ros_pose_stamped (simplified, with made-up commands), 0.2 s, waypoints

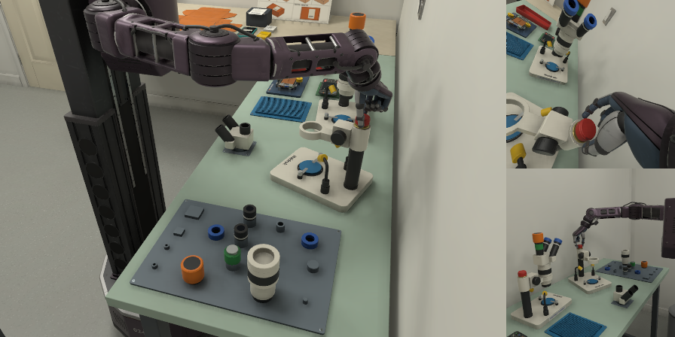R 625 -75 214, -3 -2 -100, 52 85 -3, 18, tips 1 18 105, 25 60 106, 6 38 58, -8 35 52, -19 34 47. Base. Camera 619 -914 651, -23 78 -59, 96 29 0
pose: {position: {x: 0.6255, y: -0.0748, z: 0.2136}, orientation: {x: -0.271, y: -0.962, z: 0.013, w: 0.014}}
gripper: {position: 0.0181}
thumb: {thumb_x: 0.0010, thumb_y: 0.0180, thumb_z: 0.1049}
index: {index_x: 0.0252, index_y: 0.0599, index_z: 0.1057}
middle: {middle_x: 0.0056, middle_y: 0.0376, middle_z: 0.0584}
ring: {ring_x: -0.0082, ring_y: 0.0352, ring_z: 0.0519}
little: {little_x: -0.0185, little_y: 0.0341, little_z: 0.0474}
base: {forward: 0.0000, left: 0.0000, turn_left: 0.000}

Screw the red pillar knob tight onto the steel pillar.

pose: {position: {x: 0.6254, y: -0.0747, z: 0.2136}, orientation: {x: -0.271, y: -0.962, z: 0.012, w: 0.014}}
gripper: {position: 0.0063}
thumb: {thumb_x: 0.0000, thumb_y: 0.0270, thumb_z: 0.1039}
index: {index_x: 0.0272, index_y: 0.0509, index_z: 0.1047}
middle: {middle_x: 0.0056, middle_y: 0.0376, middle_z: 0.0576}
little: {little_x: -0.0184, little_y: 0.0341, little_z: 0.0475}
base: {forward: -0.0001, left: 0.0000, turn_left: 0.000}
